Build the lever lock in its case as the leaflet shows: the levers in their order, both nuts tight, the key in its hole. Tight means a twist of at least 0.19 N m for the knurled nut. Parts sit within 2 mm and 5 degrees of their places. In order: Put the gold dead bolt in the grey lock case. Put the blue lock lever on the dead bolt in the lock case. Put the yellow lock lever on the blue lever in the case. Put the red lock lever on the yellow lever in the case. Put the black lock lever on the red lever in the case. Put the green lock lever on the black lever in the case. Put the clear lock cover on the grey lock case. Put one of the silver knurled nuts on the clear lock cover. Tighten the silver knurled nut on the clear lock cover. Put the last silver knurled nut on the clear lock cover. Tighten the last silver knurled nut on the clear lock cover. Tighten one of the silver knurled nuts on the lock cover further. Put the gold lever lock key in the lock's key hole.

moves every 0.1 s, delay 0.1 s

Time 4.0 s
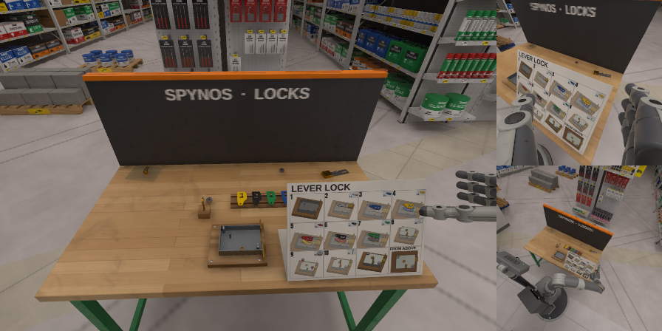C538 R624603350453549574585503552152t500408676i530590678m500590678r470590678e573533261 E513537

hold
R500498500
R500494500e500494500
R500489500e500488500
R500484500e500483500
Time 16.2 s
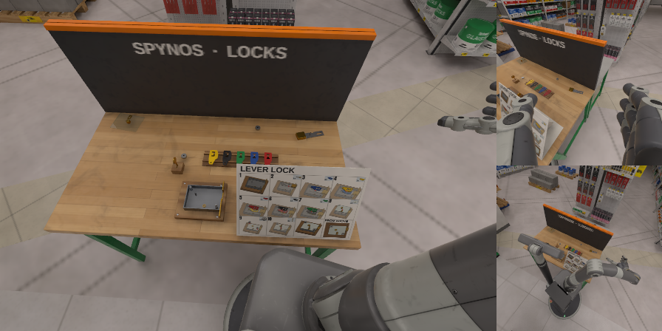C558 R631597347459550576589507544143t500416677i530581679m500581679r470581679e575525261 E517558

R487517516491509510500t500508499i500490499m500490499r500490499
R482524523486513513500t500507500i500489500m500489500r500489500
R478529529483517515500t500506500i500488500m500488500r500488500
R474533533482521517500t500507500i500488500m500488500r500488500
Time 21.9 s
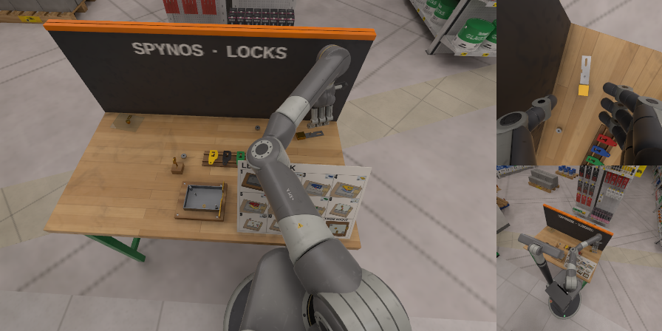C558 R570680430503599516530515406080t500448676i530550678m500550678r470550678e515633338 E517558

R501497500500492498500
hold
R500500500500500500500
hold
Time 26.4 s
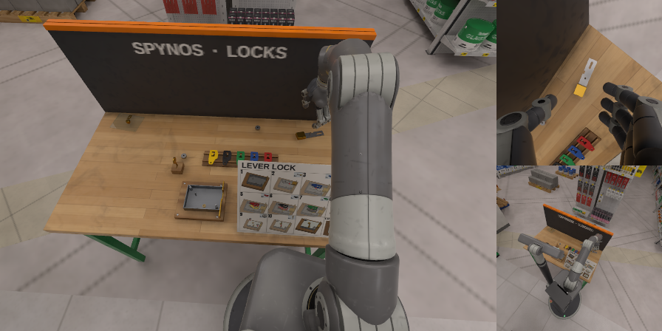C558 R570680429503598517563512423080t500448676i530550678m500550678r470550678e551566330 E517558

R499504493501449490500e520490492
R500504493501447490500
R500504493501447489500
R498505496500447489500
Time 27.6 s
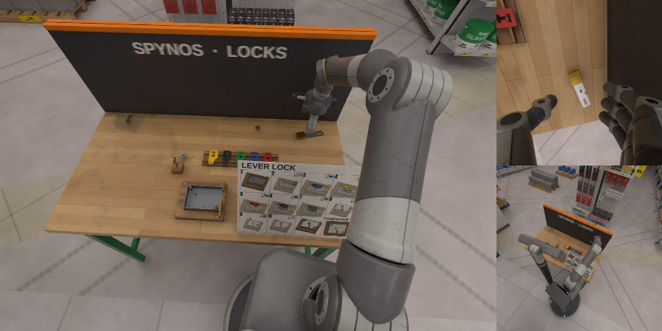C558 R568690427502599517503483599080t500448676i530550678m500550678r470550678e571573331 E517558

R499508504496453493500e515520506
R499509504496454494500
R498510504496455495500
R499511504496456496500
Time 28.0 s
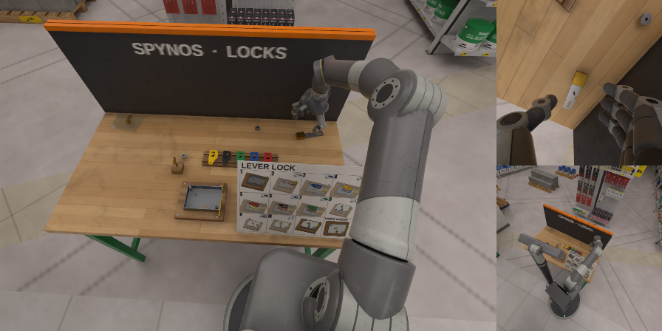C558 R567694429501599511435492576080t500448676i530550678m500550678r470550678e576582334 E517558

R500512503495456496500
R501512503495457497500
R500512503495459498500
R500511502495461499500
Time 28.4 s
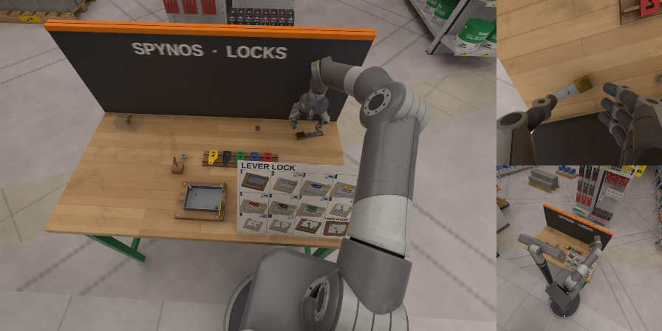C558 R568699430501600505402500520080t500448676i530550678m500550678r470550678e575592337 E517558

R500509501496470499500
R500505501498482499500
R500502501499491500500
hold
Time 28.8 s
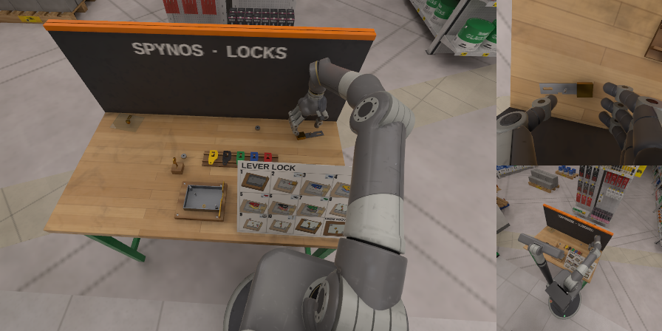C558 R568702431501600500402501481080t500448676i530550678m500550678r470550678e574597339 E517558

hold
hold
hold
R500503500
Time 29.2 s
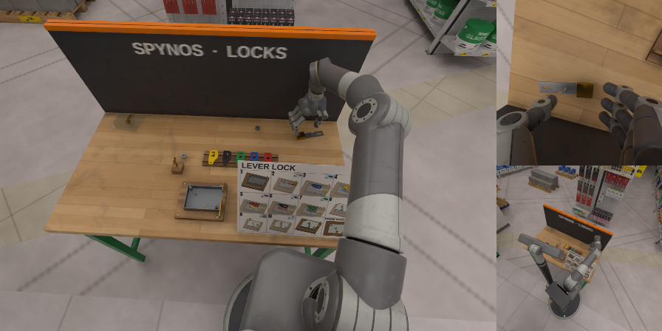C558 R568702431501600500402501480080t500448676i530550678m500550678r470550678e574597339 E517558

R500508500501501499500
R500515500
R500519500
R501520501
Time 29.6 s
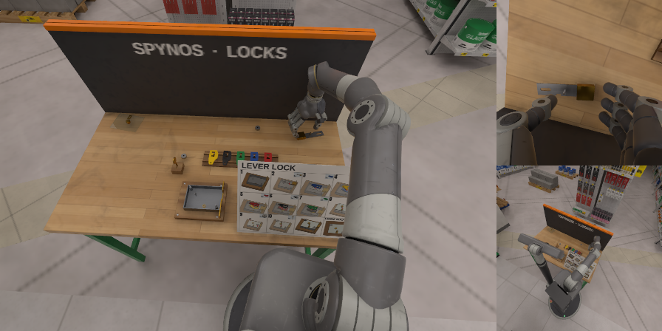C558 R568708431502600500402502481080t500448676i530550678m500550678r470550678e574601340 E517558

R501518501
R500514500
R500510499
R500505500501501500500
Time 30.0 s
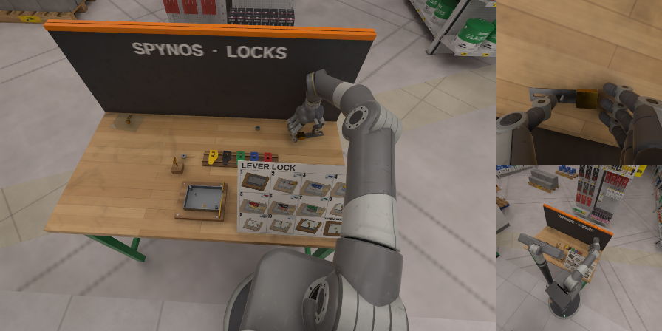C558 R568714431502600500402502481080t500448676i530550678m500550678r470550678e573605341 E517558

R500503500
R500501500500500500500
hold
R500500500
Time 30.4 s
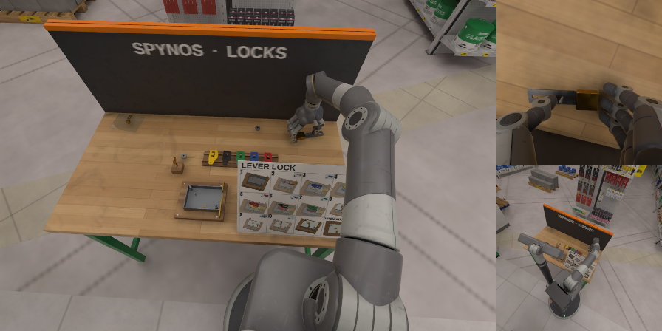C558 R568715431502600501402502481080t500448676i530550678m500550678r470550678e573606341 E517558

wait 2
Rt500508500i500492500m500492500r500492500
Rt500512500i500488500m500488500r500488500
Rt500501500i500499500m500499500r500499500
Rt500504500i500499500m500499500r500499500
Rt500508498i500498499m500496499r500498499
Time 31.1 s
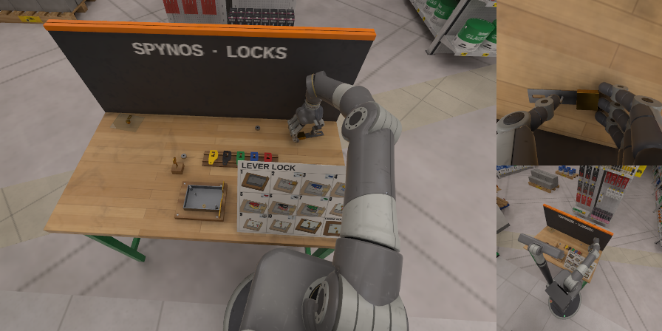C558 R568715431502600501402502481070t500453676i530544678m500545678r470544678e573605341 E517558

Rt500514498i500494499m500493499r500494499
hold
Rt500513498i500494500m500490499r500494500
Ri500495500m500487499r500495500
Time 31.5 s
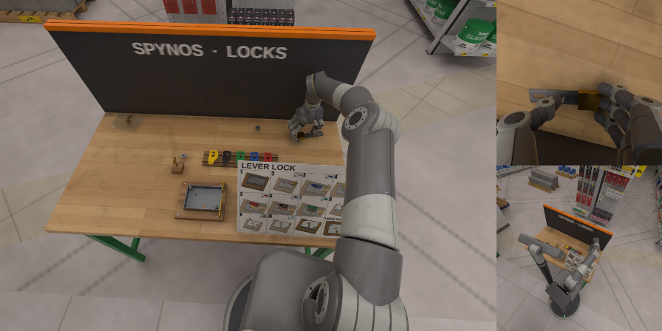C558 R568715431502600501402502481066t500457676i530539677m500547678r470539677e573605341 E517558

Rt500512498m500486499r500496500
Ri500497500m500485499r500497500
R500498500t500512498
R500492500i500498500m500484498r500498500
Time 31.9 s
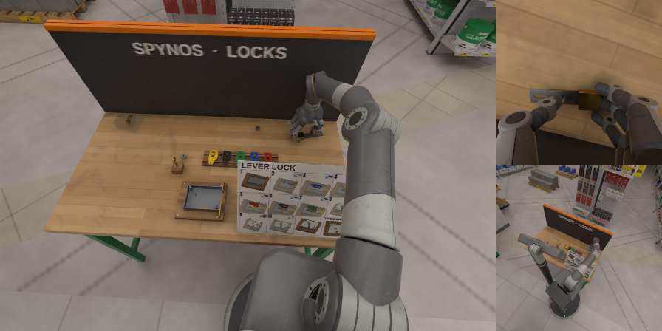C558 R568715431501600500402501481066t500458676i530534677m500547679r470534677e573605341 E517558

R500484500
R501475499501502500500
R501466497501504500500m500485498e507473492
R502458494502509500500t500510498m500486498e510464488
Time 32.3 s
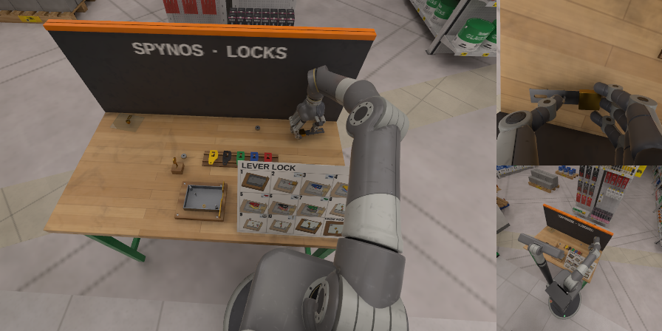C558 R568705430502600502401502484066t500459676i530533677m500547679r470533677e575597339 E517558

R503454491504515500500t500509499r500501500e511455483
R503452487506521501500i500501500e512449478
R504451484508526501500e510446473
R504451482508528502500m500485498
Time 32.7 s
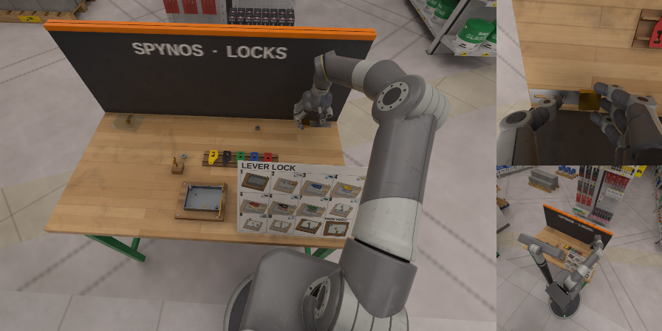C558 R569685426503599511401501515066t500458676i530534677m500547679r470534677e579575329 E517558

R504450481508529504500r500501500
R505450482508530505500
R506452482509530505500
R506455480508531506500
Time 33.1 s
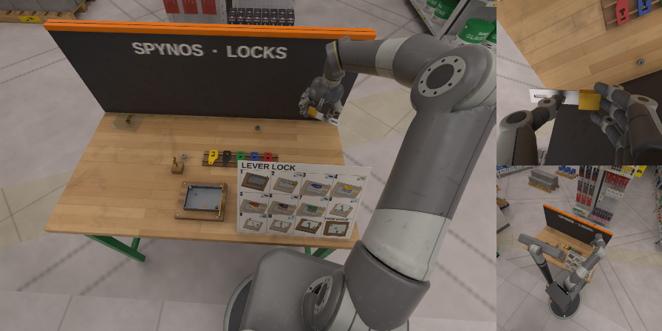C558 R571663418505597523418490556066t500458676i530534677m500547679r470534677e579553314 E517558

R506459476507532508500
R508465474506535509500
R509471471504537510500
R510475468504539511500
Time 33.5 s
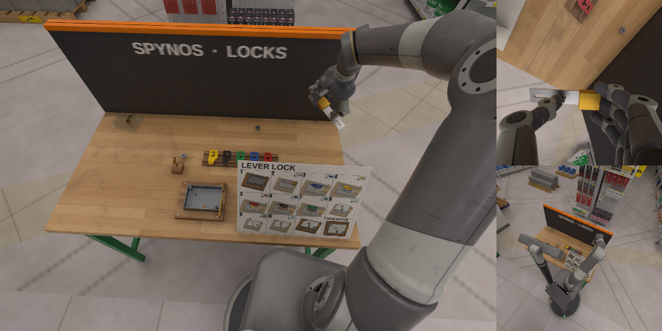C558 R575648407506595530460475588066t500458676i530534677m500547679r470534677e573538298 E517558

R511478466503541512500
R512479465503541512500
R512480465503541512500
R512480465504540512500
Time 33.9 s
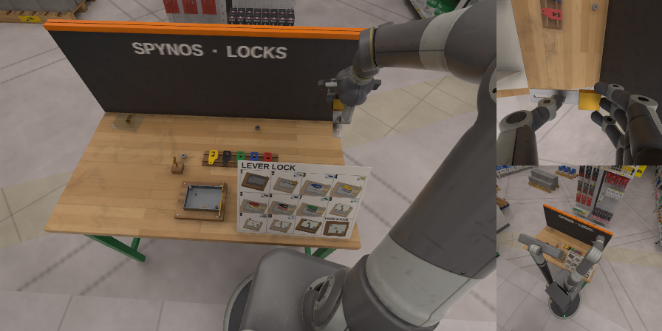C558 R580639391508595531524467591066t500458676i530534677m500547679r470535677e565528282 E517558

R511480465504540512500
R510481468503537511500
R508484474503531510500
R506489481502523507500
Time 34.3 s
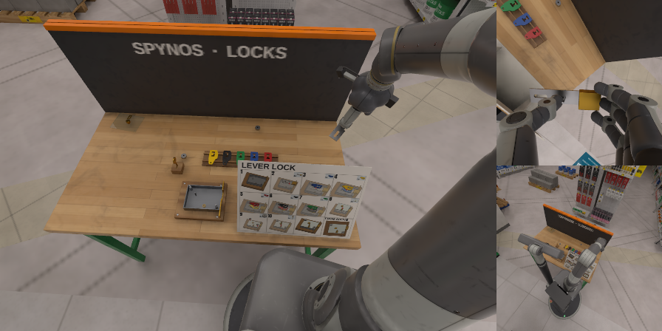C558 R584631378510594533574471561066t500458676i530534677m500547679r470535677e557523268 E517558

R504493488501514505500
R502496494500507503500
R501498498
hold
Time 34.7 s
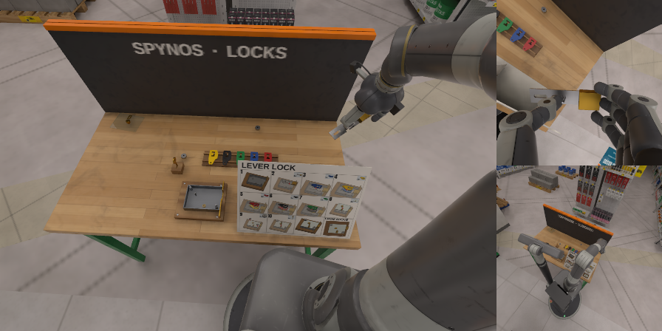C558 R585629374510594532583474549066t500458676i530534677m500547679r470535677e555522265 E517558

hold
hold
B500500501
B499500505
B499500512
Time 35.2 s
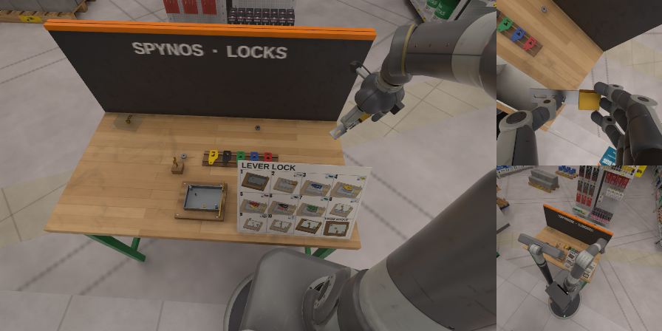C558 R585629374510594532583474550066t500458676i530534677m500547679r470535677e555522265 E517558

B498500518
B497500524
B496500530
R499499499 B496500536
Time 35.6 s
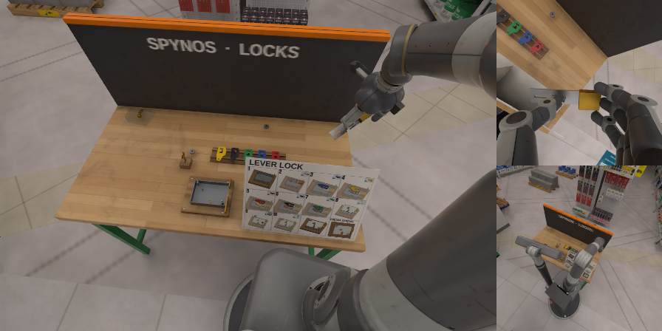C558 R585629374510594532583474550066t500458676i530534677m500547679r470535677e555522265 E517558

B496500541
B495500546
R499499500 B494500550
B493500555
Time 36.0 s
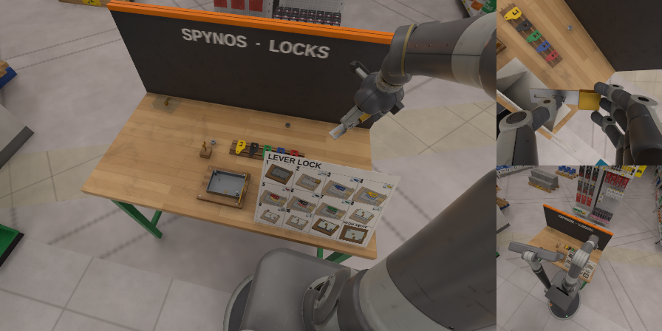C558 R585629374510594532583474550066t500458676i530534677m500547679r470535677e555522265 E517558

B493500560
B493500565
B492499569
B491499572
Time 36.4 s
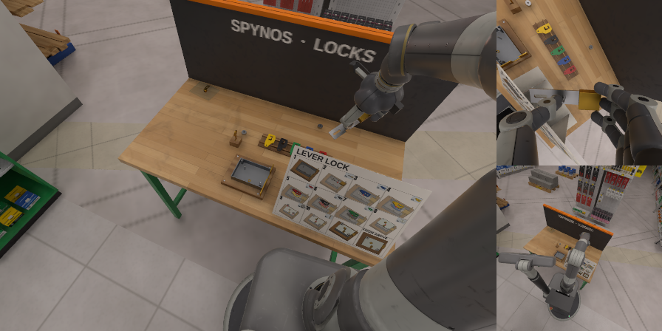C558 R585629374510594532583474550066t500458676i530534677m500547679r470535677e555522265 E517558

R499499499 B491499574
B491499576
B491499579
R500499500 B491499581
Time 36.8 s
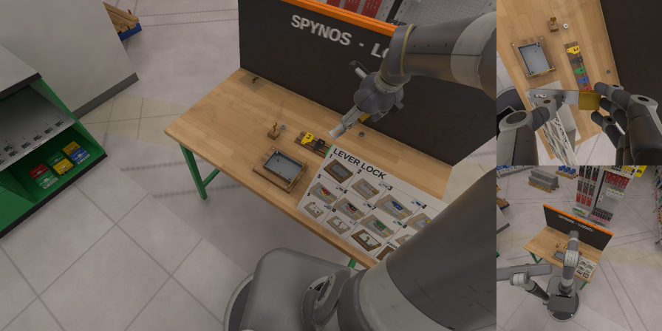C558 R585629374510594532583474550066t500458676i530534677m500547679r470535677e555522265 E517558

B491499582
B490499583
B490499584
B490499584
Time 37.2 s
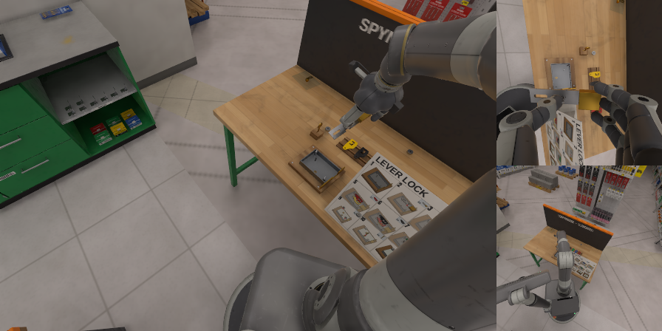C558 R585629374510594532583474550066t500458676i530534677m500547679r470535677e555522266 E517558

B490499584
B490499583
B491499582
B491499580
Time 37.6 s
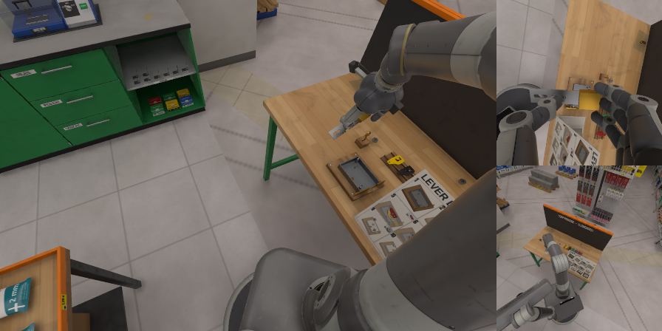C558 R585629374510594532583474550066t500458676i530534677m500547679r470535677e555522266 E517558

B491499578
B491499575
R500499499501500500500 B492499572
B492499570
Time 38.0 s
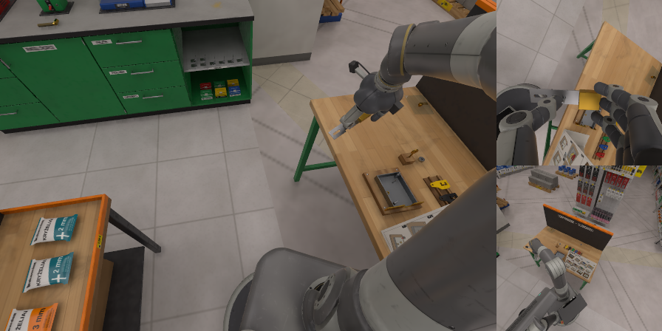C558 R585629374510594532583474550066t500458676i530534677m500547679r470535677e555522265 E517558

B493499566
B493499562
B493499558
B494499553
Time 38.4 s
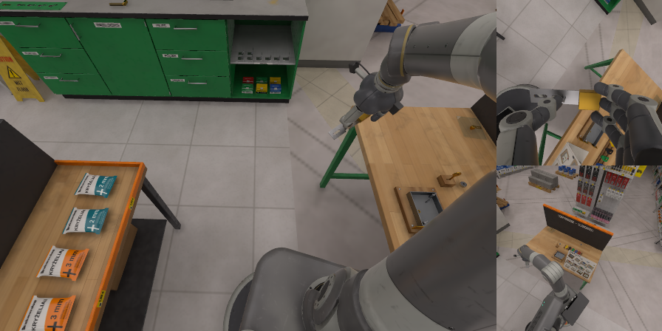C558 R585629374510594532583474550066t500458676i530534677m500547679r470535677e555522265 E517558

R501499499 B495499547
B495499543
B496499538
B497499532
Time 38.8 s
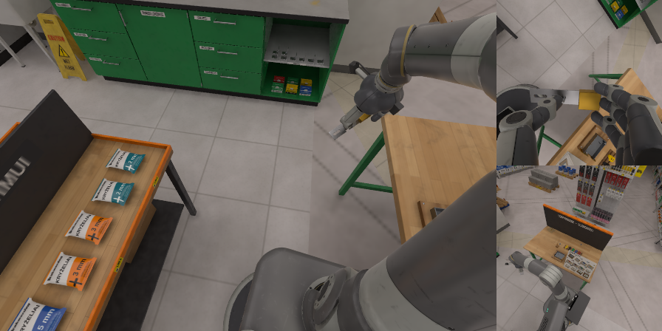C558 R585629374510594533583474550066t500458676i530534677m500547679r470535677e555522265 E517558

B497499526
R501499500 B497499521
B498499515
R501499499 B499499508
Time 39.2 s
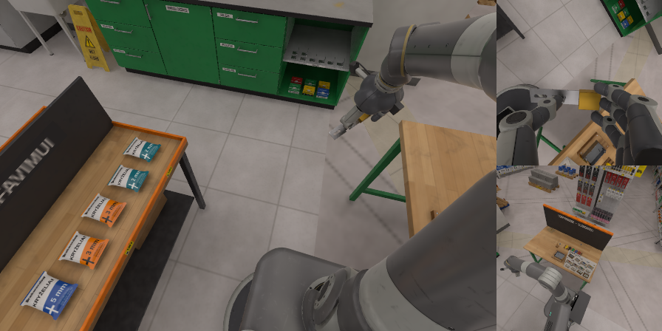C558 R585629374510594533583474550066t500458676i530534677m500547679r470535677e555522265 E517558

B501499503
B506499500
B515499500
B524500503
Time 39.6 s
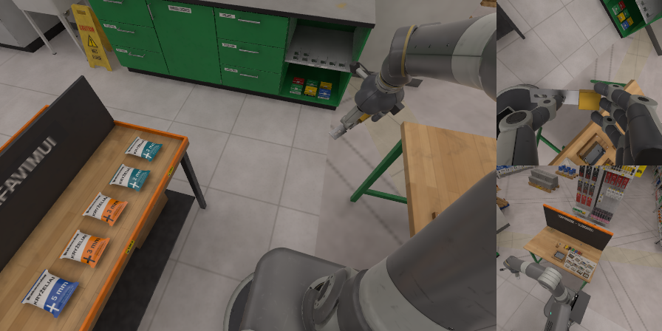C558 R585628374510594533583474549066t500458676i530534677m500547679r470535677e555522266 E517558

B532500507
B539500506
B546500505
B553501506
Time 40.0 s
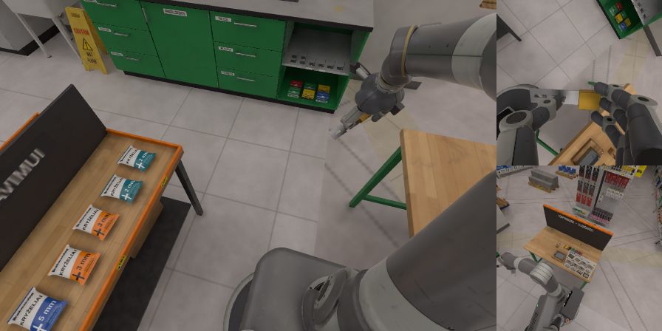C558 R585629374510594533583474550066t500458676i530534677m500547679r470535677e555522266 E517558

B559501505
B563501503
B566501503
B568501502
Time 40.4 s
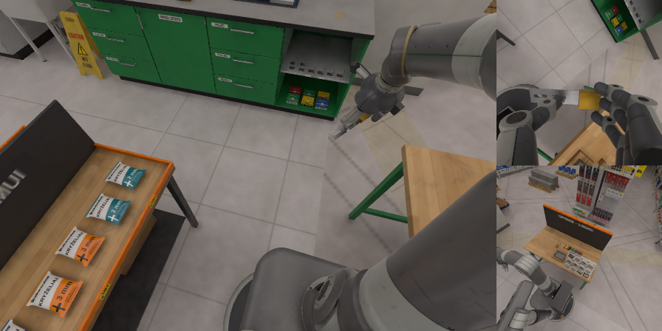C558 R585629374510594533583474550066t500458676i530534677m500547679r470535677e555522265 E517558

B569501501
Rm500484497r500499500 B568501500
B567501500
B564501499
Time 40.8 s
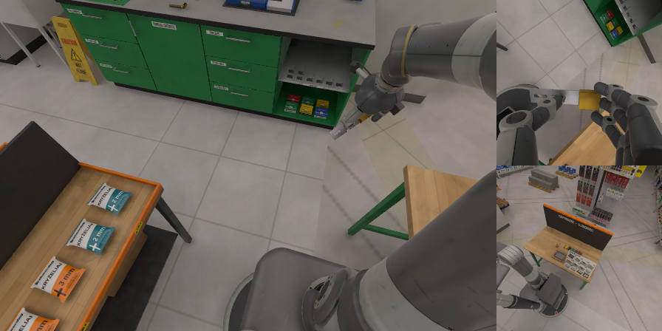C558 R585629374510594533583474550065t500458676i530534677m500546678r470534677e555522265 E517558

Rm500486498 B560501499
B555501498
B549501498
B542501497
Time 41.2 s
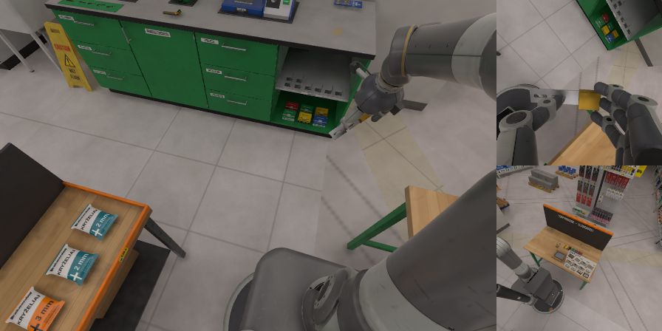C558 R585629374510594532583474550065t500458676i530534677m500546678r470534677e555522265 E517558

B535500497
B527500497
B518500500
B509501500
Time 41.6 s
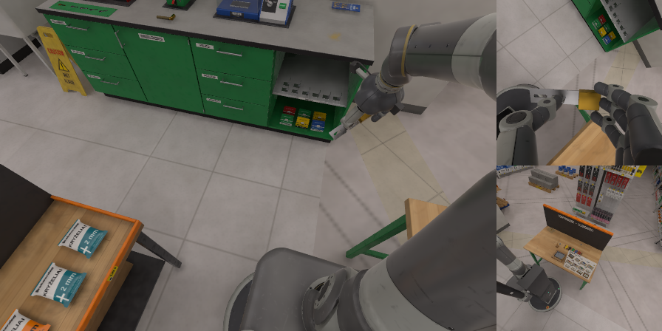C558 R585629374510594532583474550065t500458676i530534677m500546678r470534677e555522265 E517558

B503501498
B501501493
B502500486
B503500478
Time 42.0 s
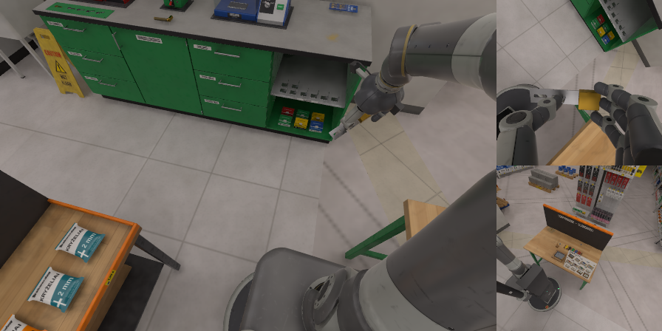C558 R585629374510594533583474550065t500458676i530534677m500546678r470534677e555522265 E517558

B504500471
R501499499 B506500464
B507500457
B508500450
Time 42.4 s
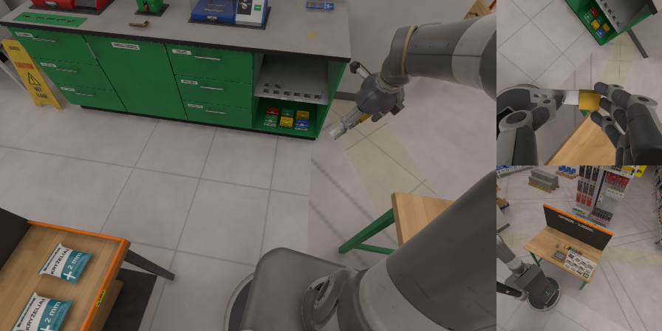C558 R586629374510594533583474550065t500458676i530534677m500546678r470534677e555522265 E517558

R501499500 B509500445
R501499500500501500500 B510500440
B510500435
B511500431
